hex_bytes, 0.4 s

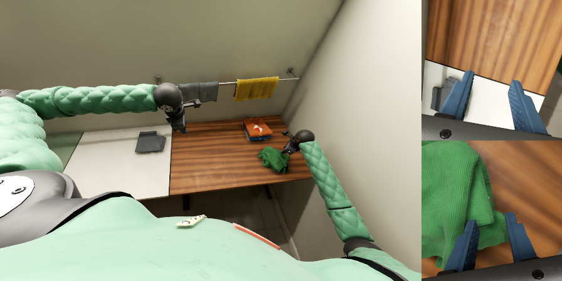R 492 796 503, -3 97 25, 60 -18 78, 33. L -122 481 428, 6 96 27, 12 26 -96, 42. Base. Camera 896, 0 81 59, 100 0 0

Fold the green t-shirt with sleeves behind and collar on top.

76A7AB76F7C283E868B44A058089267E87CC7A09D47FF8007FD
